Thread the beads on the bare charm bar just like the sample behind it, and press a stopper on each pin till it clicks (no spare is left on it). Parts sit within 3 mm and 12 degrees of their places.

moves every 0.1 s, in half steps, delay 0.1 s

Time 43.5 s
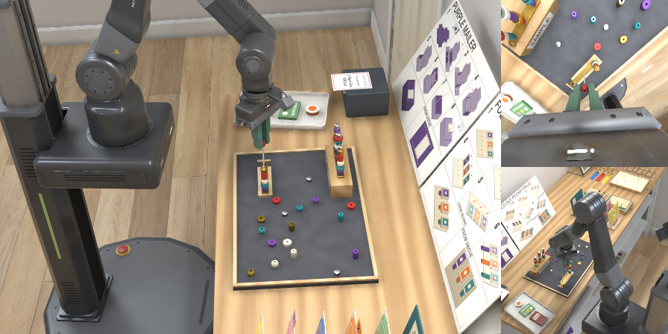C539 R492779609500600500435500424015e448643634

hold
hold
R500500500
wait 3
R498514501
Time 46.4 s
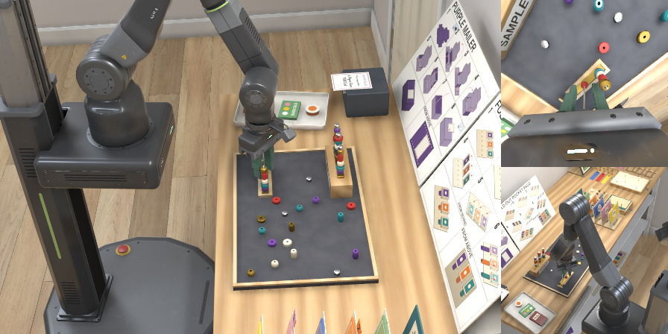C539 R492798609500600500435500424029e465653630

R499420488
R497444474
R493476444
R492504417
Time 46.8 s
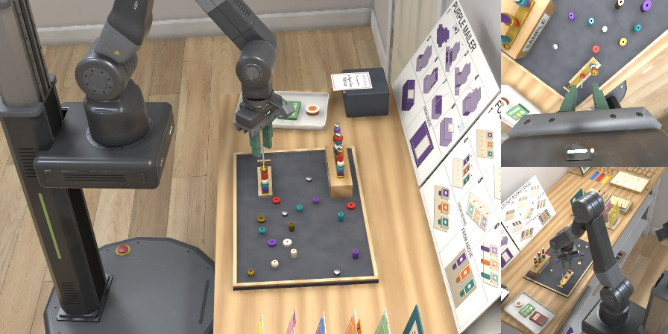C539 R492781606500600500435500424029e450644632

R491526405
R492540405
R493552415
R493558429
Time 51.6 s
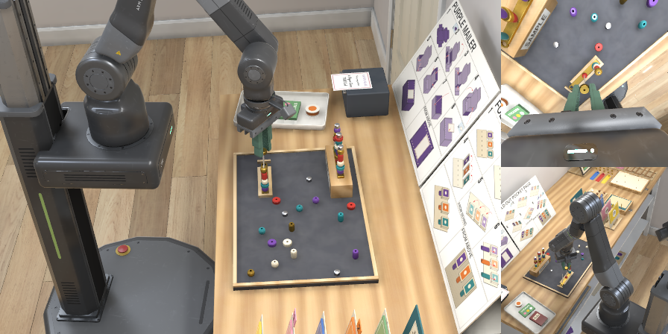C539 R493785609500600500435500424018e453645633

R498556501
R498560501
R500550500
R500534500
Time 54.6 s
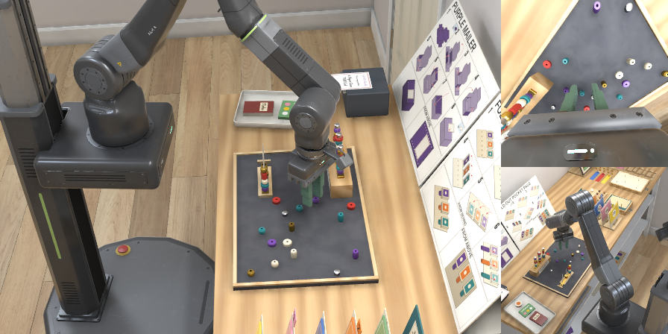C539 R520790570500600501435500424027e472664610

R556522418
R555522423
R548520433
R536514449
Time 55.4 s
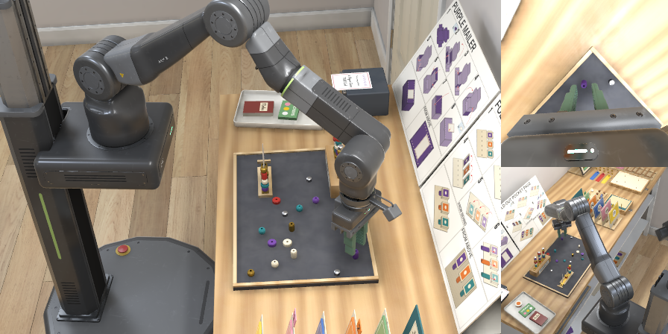C539 R539799543500600501435500424027e484686594

hold
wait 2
R499496504
hold
hold
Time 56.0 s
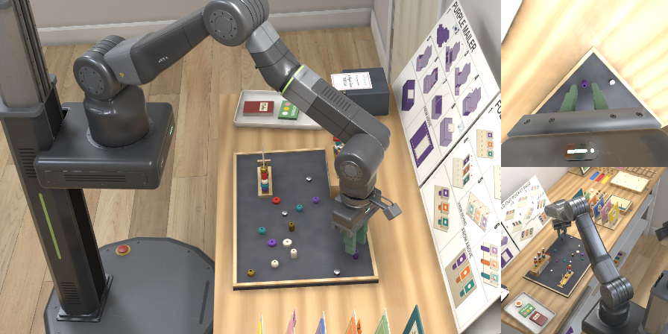C539 R539798543500600500435500424027e484686595

hold
R498514501
R498528501
R499528502
R499518502
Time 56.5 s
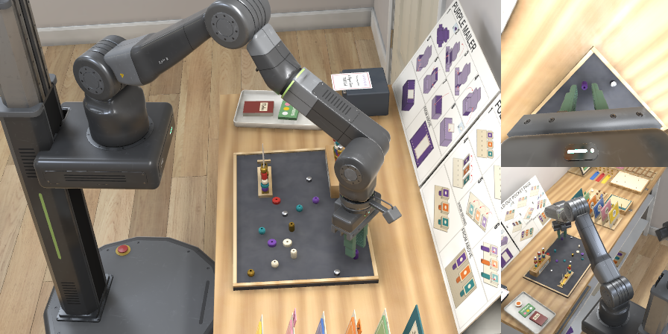C539 R539802543500600500435500424027e485687594

R499508502
hold
hold
R499498502500500500473
hold
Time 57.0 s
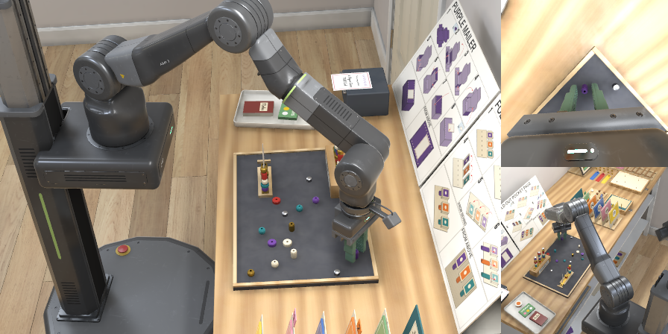C539 R539804543500600500435500424027e486689594

hold
hold
hold
hold
R498494501
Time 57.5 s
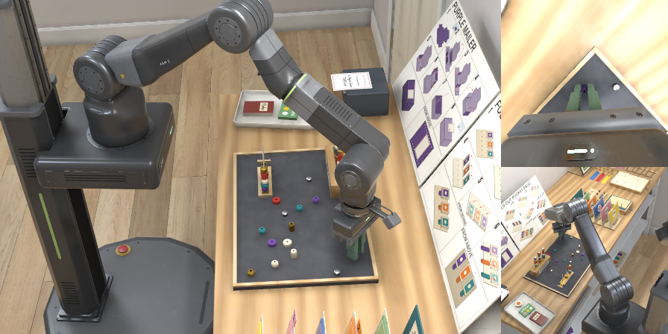C539 R539804543500600501435500424012e486689594

R497476503
R492454510
R476446534
R460452557
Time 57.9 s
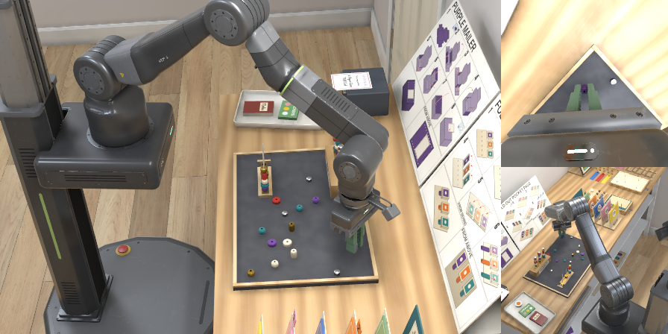C539 R538798545500600500435500424012e484685595

R449462572
R443472580
R440476585
R440476585
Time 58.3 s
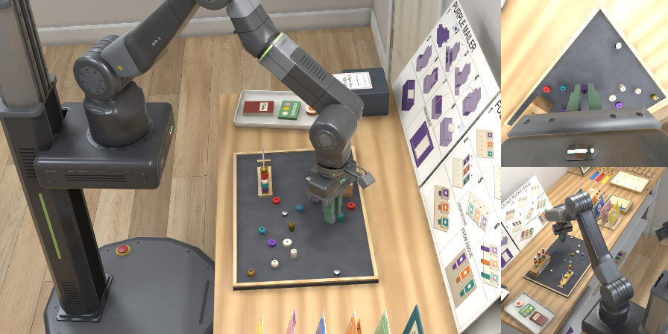C539 R527791561500600500435500424012e477670604

R442476584
R442476582
R440476583
R440476583
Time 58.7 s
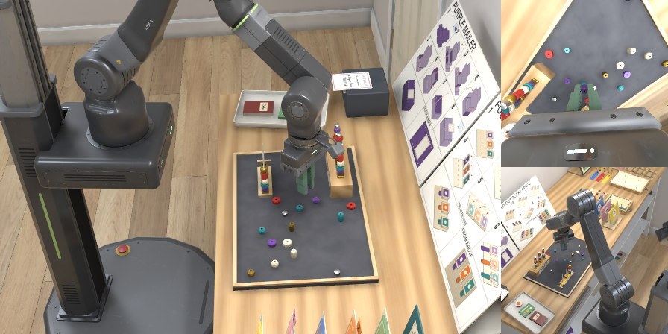C539 R514786579500600500435500424012e467658615

R442476582500500500500
R442478582
R443478580
R448478574
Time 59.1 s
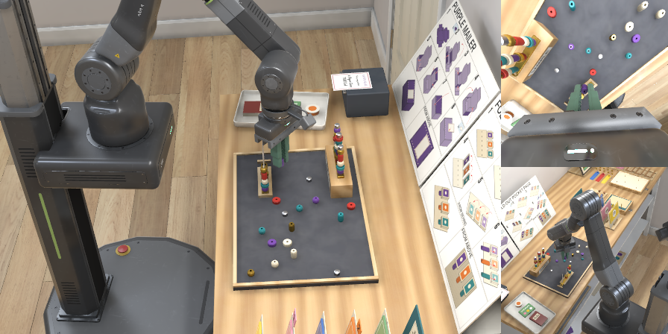C539 R501781597500600500435500424012e457648626

R458482559
R468488542
R483494521
hold
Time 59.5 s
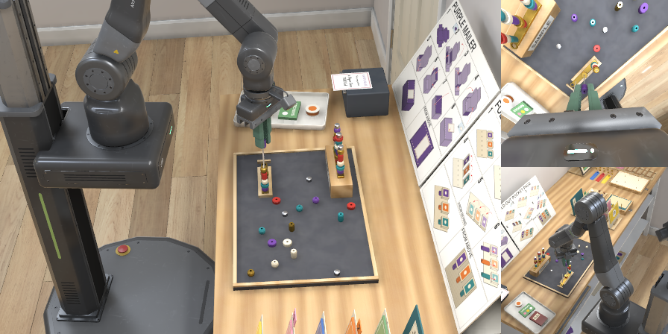C539 R492778609500600500435500424012e447643634

R500500500
hold
hold
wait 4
R498516501
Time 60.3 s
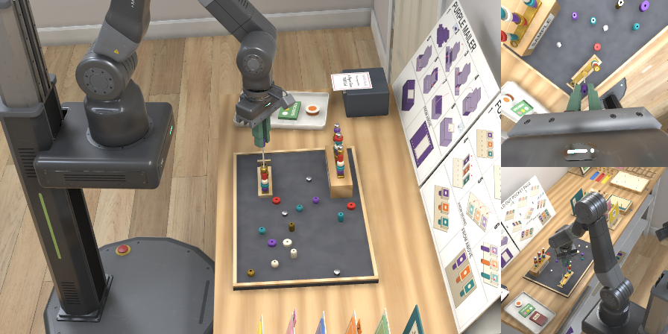C539 R493778609500600500435500424012e447643634

R498532501
R500534500
R500532500
R498546501
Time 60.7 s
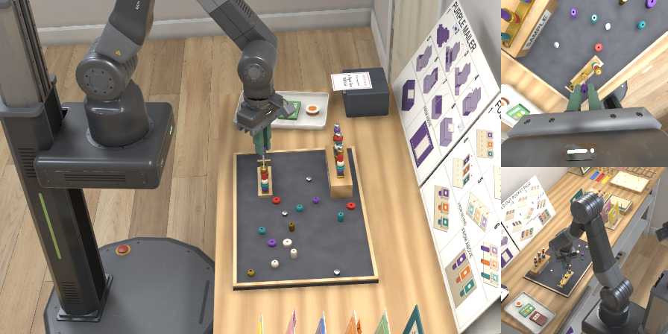C539 R493784609500600500435500424012e452645633

R498560501
R498554501
R498540501
R498520501
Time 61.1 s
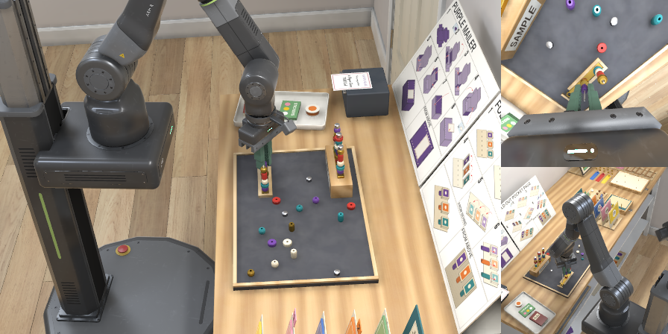C539 R493796609500600500435500424012e463651631

hold
hold
R498498501500500500517
hold
hold
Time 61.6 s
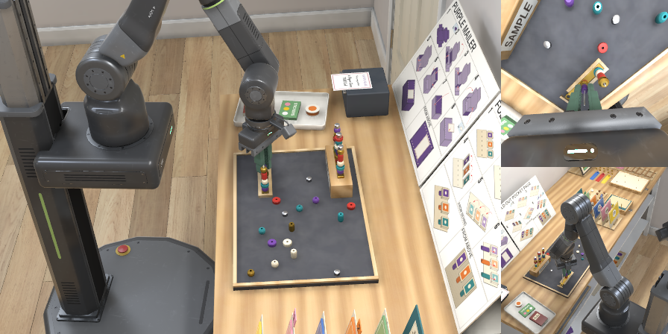C539 R492797609500600500435500424012e465653630

hold
hold
hold
R498486501
R498460501
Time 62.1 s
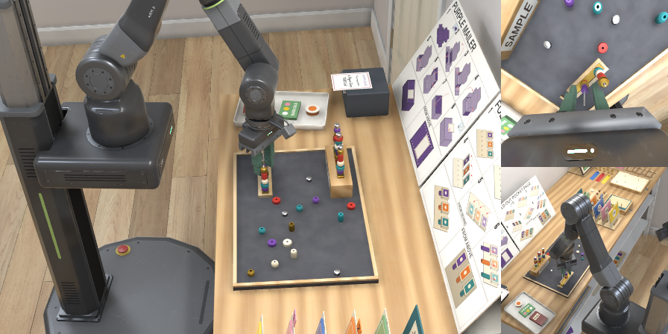C539 R493797609500600500435500424029e465653630

R498438501
R499430498
R502444483
R507470459
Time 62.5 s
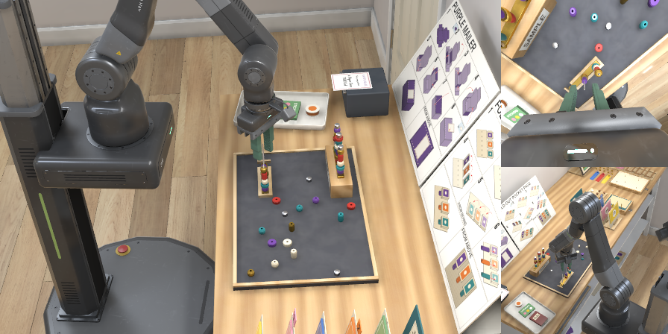C539 R493784608500600500435500424029e454646632

R513498434
R517520417
R518532408
R518534406
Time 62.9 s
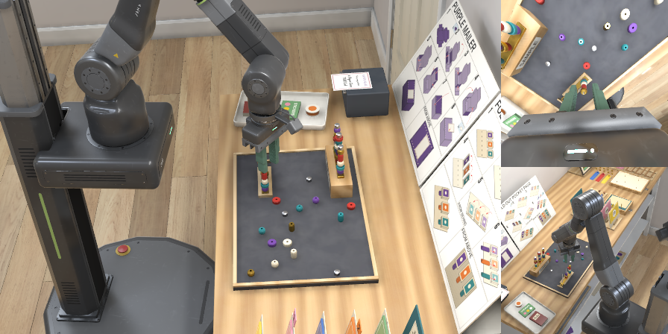C539 R496785592500600501435500424029e455648625

R518534406
R518534406
R516532408
R515530411
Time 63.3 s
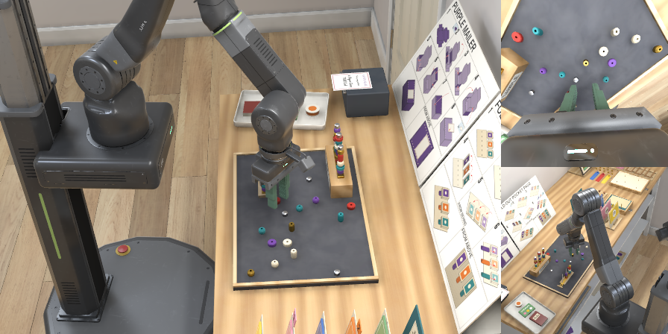C539 R500793571500600501435500424029e464657611

R514526423
R509520444
R505512465
hold
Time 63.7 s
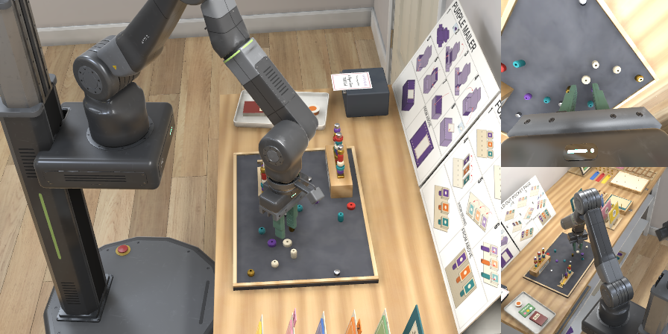C539 R503798556500600501435500424029e468665600

hold
hold
hold
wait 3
R499516502
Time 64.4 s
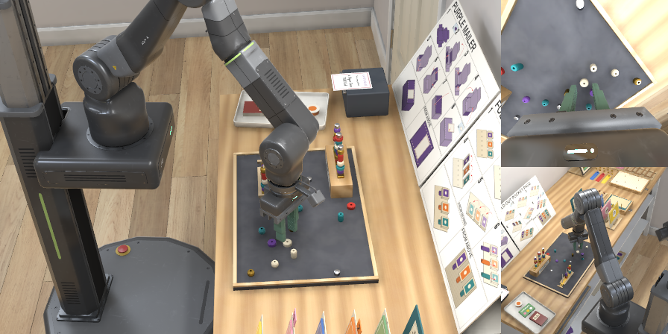C539 R504799555500600500435500424029e468666599

R499532502
R499532502
R499524502
R499512502
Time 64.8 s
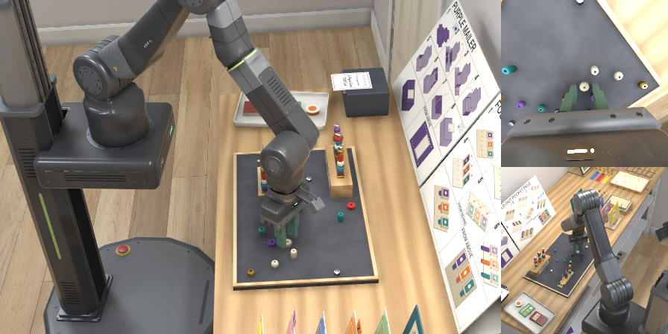C539 R504804555500600500435500424029e471669597

hold
hold
R499498502500500500471
hold
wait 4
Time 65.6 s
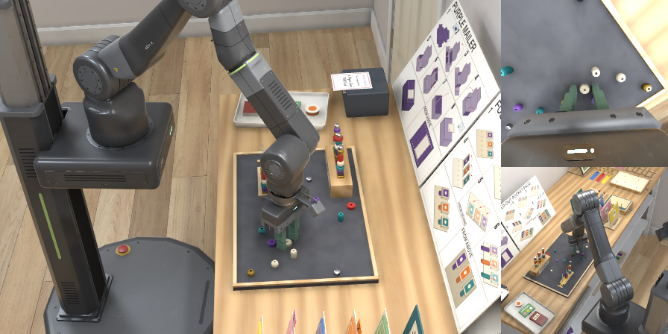C539 R504806555500600500435500424029e472670596

hold
hold
R499494502
R499472502
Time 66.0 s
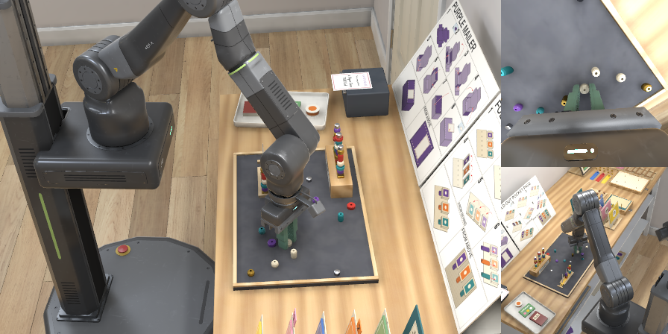C539 R504806555500600500435500424018e472670596

R498448507
R493438529
R486438556
R484446577
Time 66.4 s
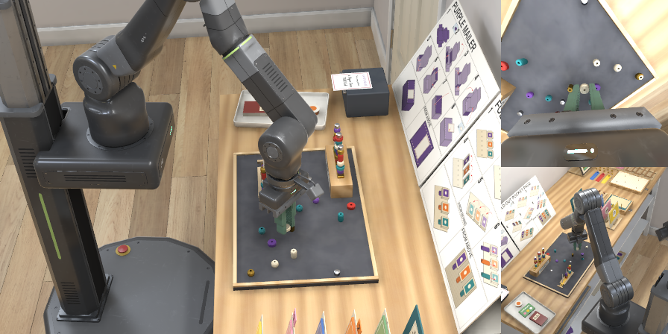C539 R503795559500600500435500424018e467664601

R481458590
R479466597
R479468597
R479468597
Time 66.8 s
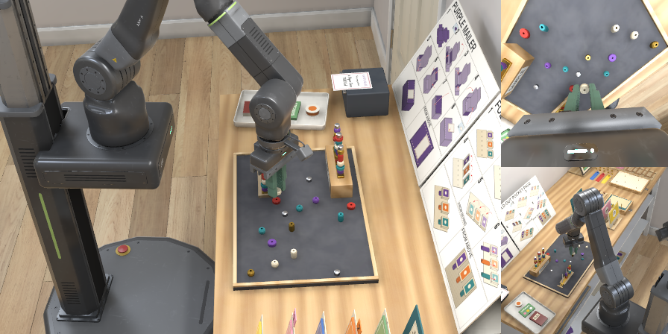C539 R499786579500600500435500424018e460653614

R479468597
R480468593
R480472586
R484478571
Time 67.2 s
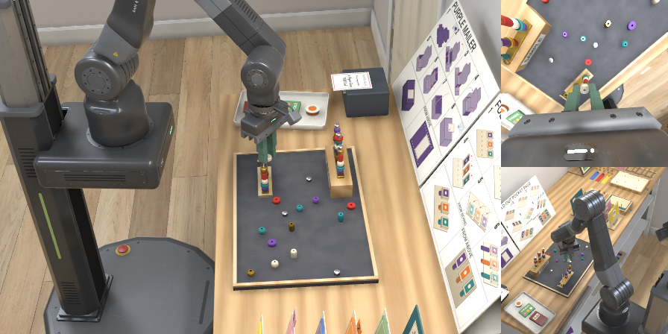C539 R494779600500600500435500424018e451645628

R489484551
R494492524
R498498507
hold
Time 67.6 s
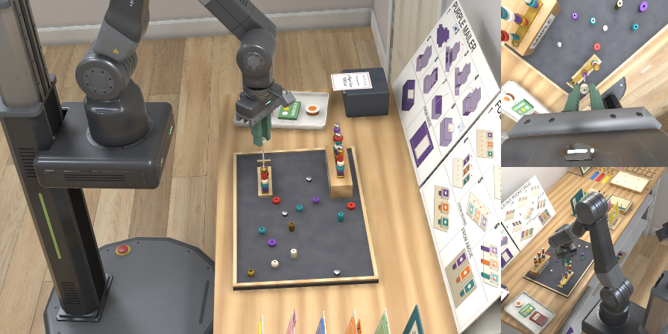C539 R492776609500600500435500424018e446642634

hold
R498498501
hold
R498510501
R498530501
R500538500
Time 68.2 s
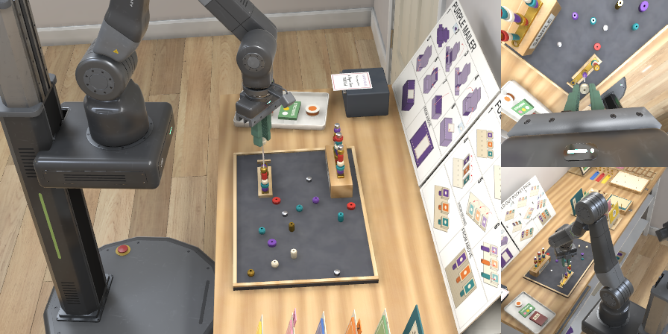C539 R492777609500600500435500424018e447642634

R500530500
R498528501
R496536501
R498542501
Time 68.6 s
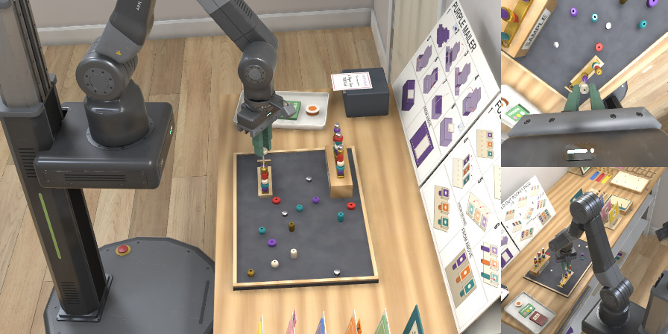C539 R493785609500600500435500424018e454646633

R500538500
R500526500
R498510501
hold
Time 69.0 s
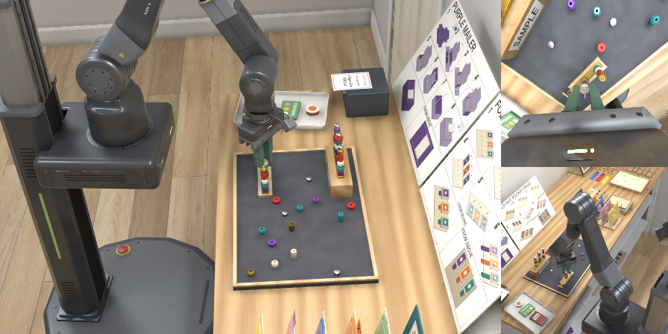C539 R493793609500600500435500424018e461650631

hold
hold
R498500501
hold
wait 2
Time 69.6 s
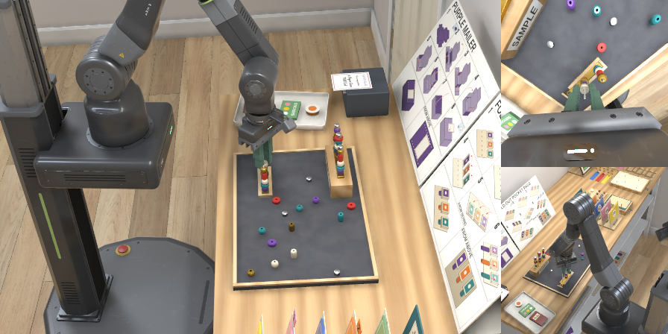C539 R493793609500600500435500424018e462650631

R498498499500500500510
R498498499500500500509
hold
hold
hold
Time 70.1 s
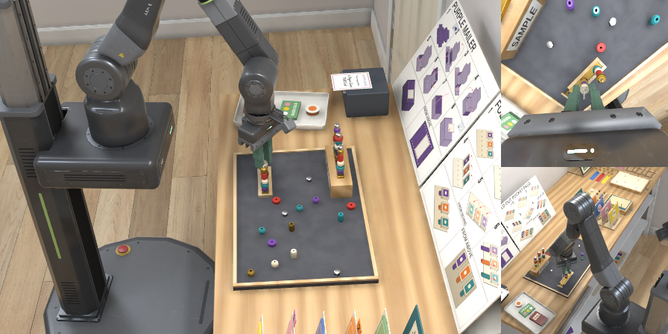C539 R492793609500600500435500424027e461650631

hold
R499486502
R499460502
R501444498
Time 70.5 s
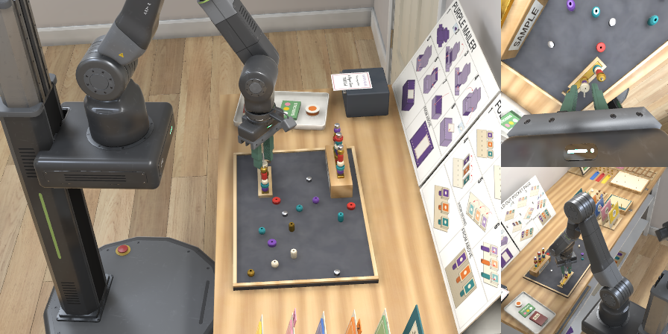C539 R492791609500600500435500424027e460650631

R505446488
R517468472500498500500
R534496451500494500500
R546520433500494500500
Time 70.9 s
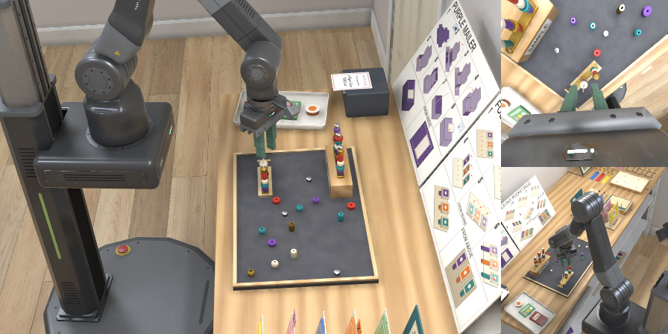C539 R495782604500600500436500423027e452645632

R552532424500494500500
R552540424498494501500
R547546431498494499500
R535548447499494498500
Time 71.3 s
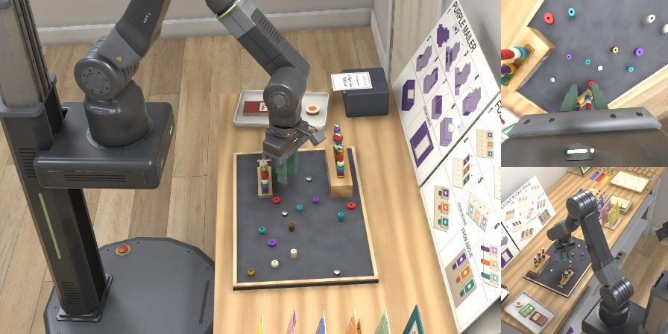C539 R507790588499600500440500420027e464654622

R520544468
R509532487
R503514497
hold
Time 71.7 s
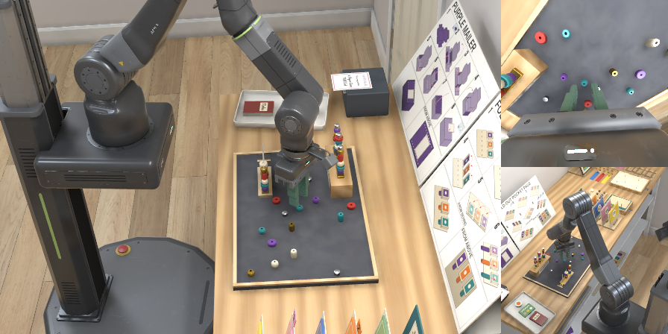C539 R511799582500600501441500419027e473662615

hold
hold
R499516502
R499532502
R499532502
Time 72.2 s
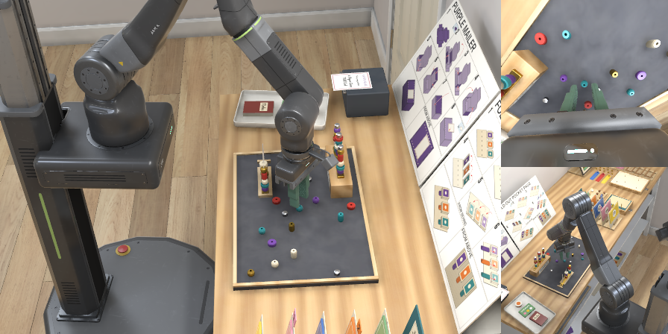C539 R512800581500600500441500419027e474663614

R499522502
R496512501
R498502501
hold
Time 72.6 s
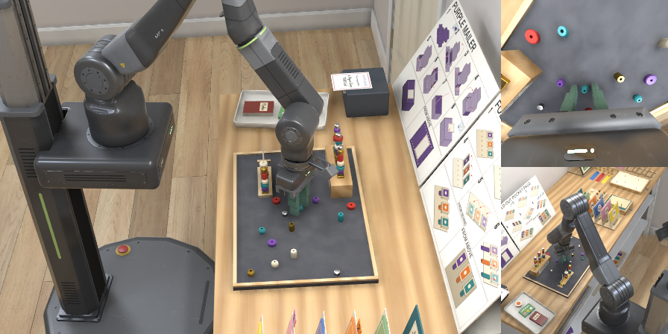C539 R512806582500600500441500419027e477667613

hold
R499498502500498500473
hold
hold
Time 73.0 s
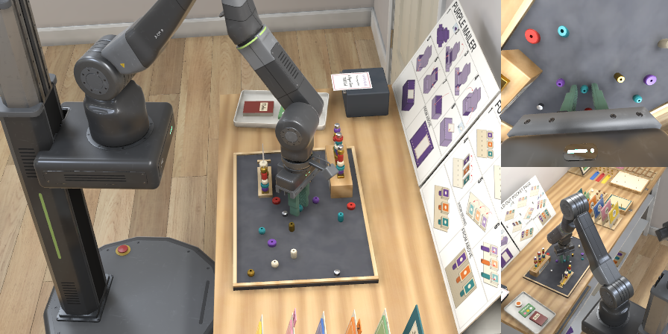C539 R512805582500600500442500419027e477667613

hold
hold
hold
R498494501
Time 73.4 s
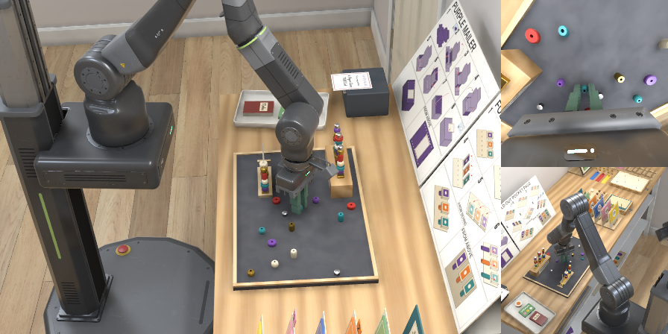C539 R512805582500600500442500419014e477667613

R497472503
R494448508
R479432529
R464430549
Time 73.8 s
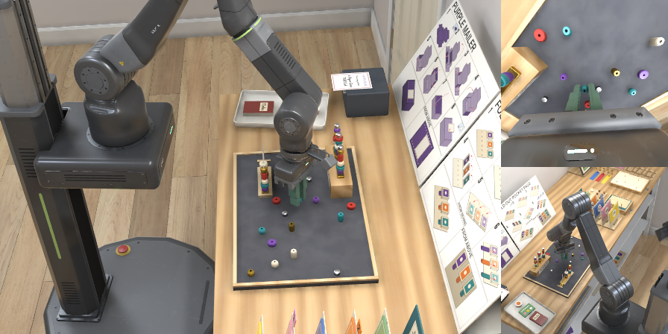C539 R511798583500600500442500419014e473663615

R454438567
R450448574
R448454574
R449460570
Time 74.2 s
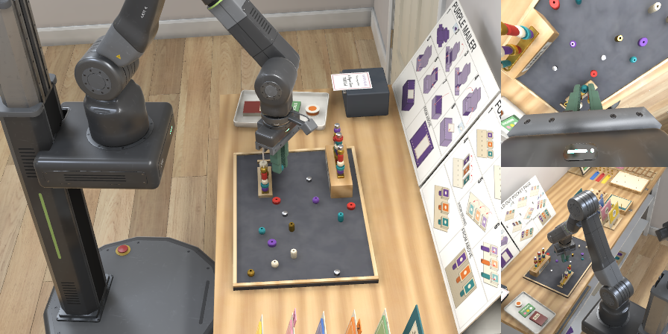C539 R500785597500600500442500419014e460650625

R458470557
R470478541
R485488521
hold
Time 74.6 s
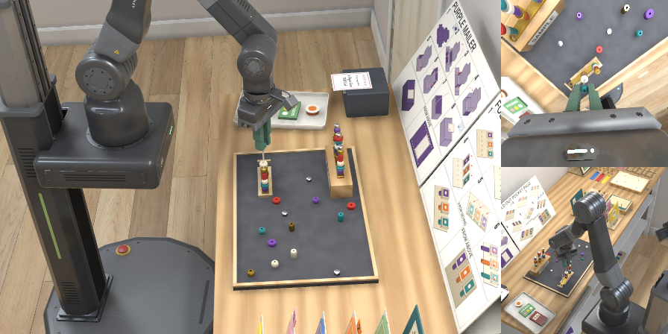C539 R492779609500600500442500419014e448643633

R500500500
hold
R498502501
R498516501
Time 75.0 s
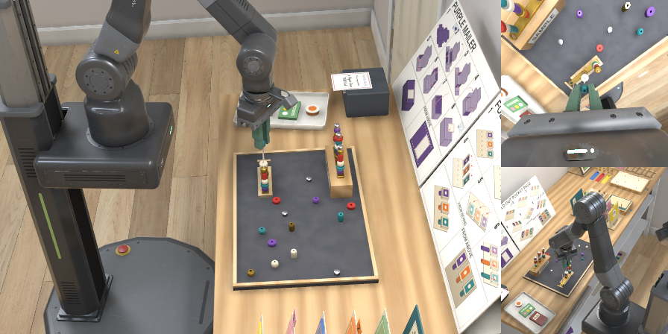C539 R492779609500600500442500419014e448643634

R500530500
R500534500
R498532501
R498534501
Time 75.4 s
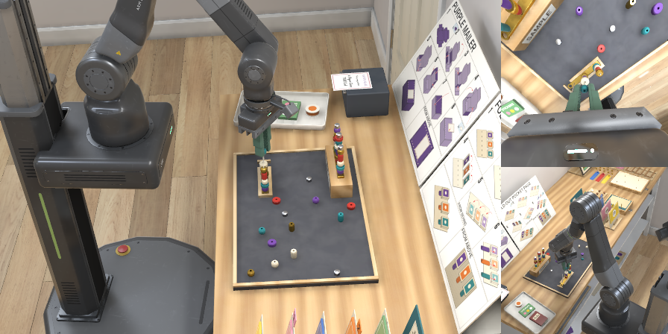C539 R493785609500600500442500419014e453645633

R498534501
R498520501
R498506501
hold
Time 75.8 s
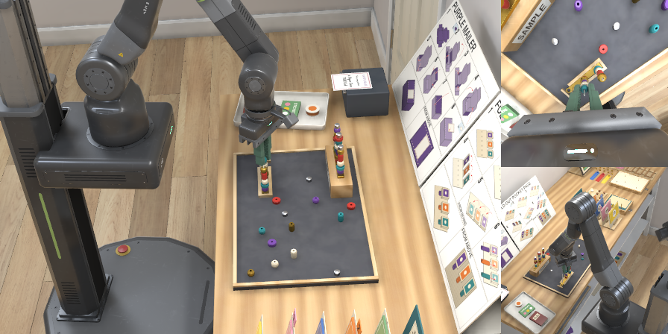C539 R492791609500600500442500419014e459649632

hold
hold
R498498501500500500515
hold
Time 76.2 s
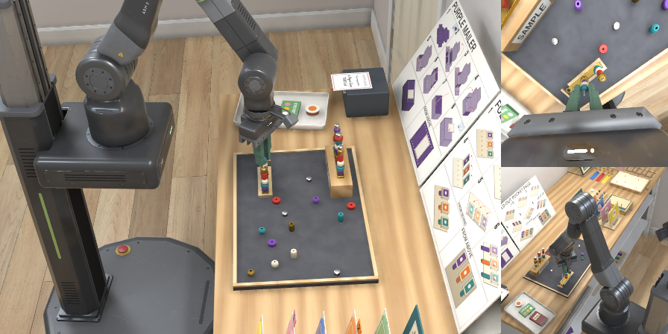C539 R492791609500600500442500419014e459649632

hold
hold
hold
hold
R499486502
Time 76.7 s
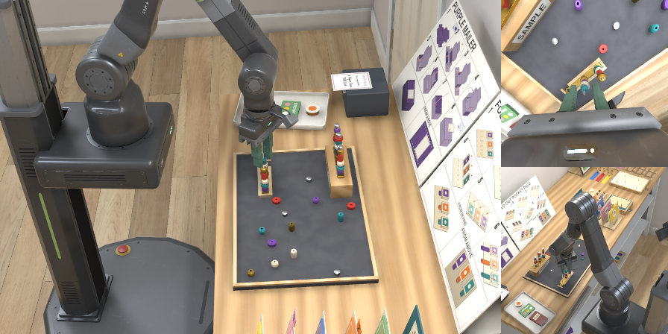C539 R492791609500600500442500419029e459649632

R501462502
R502450491
R504456476500498500500
R513480455500496500500
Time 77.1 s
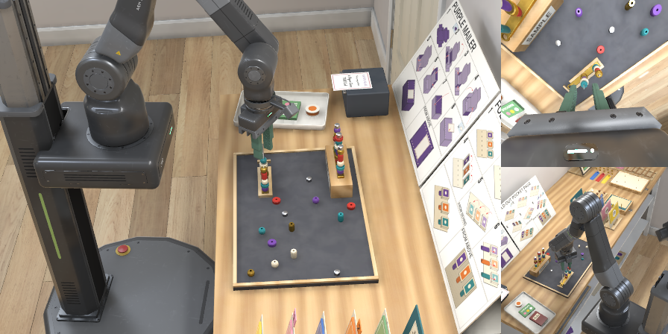C539 R493783607500600500442500418029e453646632

R523508432500494500500
R524538427500492500500
R519562441498492501500
R510568462498494501500
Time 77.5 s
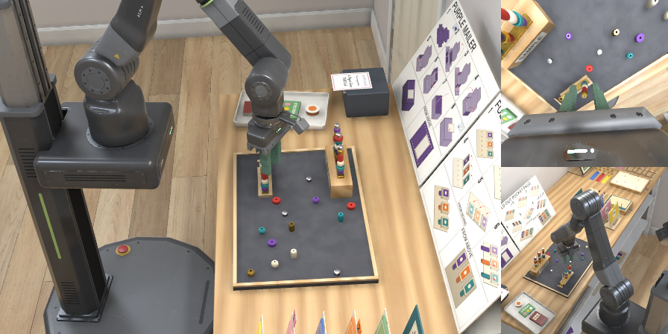C539 R498787593500600501446501416029e457649625

R503558482499496498500
R501538496499498498500
hold
hold
